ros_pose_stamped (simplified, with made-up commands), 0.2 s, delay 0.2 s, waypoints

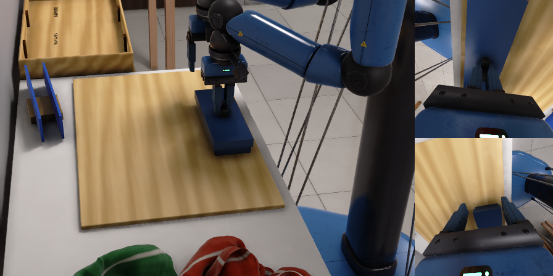R 310 -160 823, 0 0 -100, -100 0 0, 76. L 309 -1 789, 0 0 -100, 100 0 0, 14. Base. Camera 611 1307 1550, -17 -83 -53, -98 19 2
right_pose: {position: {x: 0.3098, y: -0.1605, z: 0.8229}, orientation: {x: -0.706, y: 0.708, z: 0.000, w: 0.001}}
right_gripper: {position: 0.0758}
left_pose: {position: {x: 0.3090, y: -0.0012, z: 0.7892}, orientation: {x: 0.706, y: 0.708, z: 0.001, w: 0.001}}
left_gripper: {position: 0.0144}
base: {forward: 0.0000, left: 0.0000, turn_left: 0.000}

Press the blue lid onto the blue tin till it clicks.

right_pose: {position: {x: 0.3108, y: -0.1611, z: 0.8226}, orientation: {x: -0.709, y: 0.706, z: 0.002, w: 0.000}}
left_pose: {position: {x: 0.3093, y: -0.0010, z: 0.7892}, orientation: {x: 0.706, y: 0.708, z: -0.006, w: -0.004}}
left_gripper: {position: 0.0314}
base: {forward: -0.0004, left: 0.0007, turn_left: 0.000}
